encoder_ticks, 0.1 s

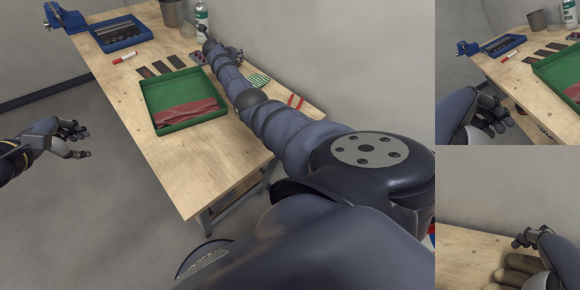R joints 58 20 -1 34 -32 -61 100, 740 -560 30, 50 -16 -85, -11 -99 12, 96, tips 21 -8 122, 22 112 117, 5 123 112, -11 127 107, -28 118 91. L joints 101 49 -107 127 -138 47 -90, 509 61 158, 14 -36 -92, -94 25 -24, 36, tips 15 -21 124, 21 -73 126, 4 -73 125, -13 -73 122, -28 -75 109. Torso joints 727. Camera 107 -43 527, 45 -34 -82, -61 -80 0
2706,2274,2036,2431,1680,1355,3191,96,21,-8,122,22,112,117,5,123,112,-11,127,107,-28,118,91,3199,2605,836,3488,472,2580,1023,36,15,-21,124,21,-73,126,4,-73,125,-13,-73,122,-28,-75,109,727

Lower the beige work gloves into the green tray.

2617,2280,2061,2569,1717,1314,3148,84,17,12,126,21,103,121,4,113,117,-12,124,109,-28,115,94,3200,2601,836,3485,475,2582,1022,36,15,-21,124,21,-73,126,4,-73,125,-13,-73,122,-28,-75,109,726
